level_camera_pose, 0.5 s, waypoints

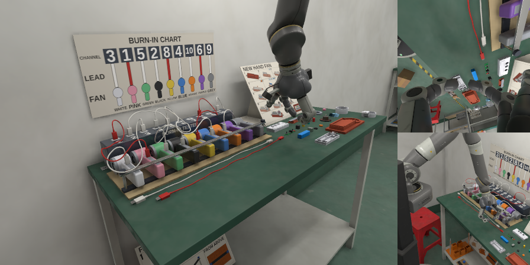R 317 232 752, 28 92 27, -26 -20 94, 18, tips 0 -23 159, 30 124 157, 0 19 160, -30 124 157. Base. Camera 341, -2 33 94, 100 7 0
R579558438528592527474480594018t500500500i500500500m500500500r500500500 B500500500

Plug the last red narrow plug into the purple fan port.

R586572432533594511466501594016t500502499i500500501r500499501
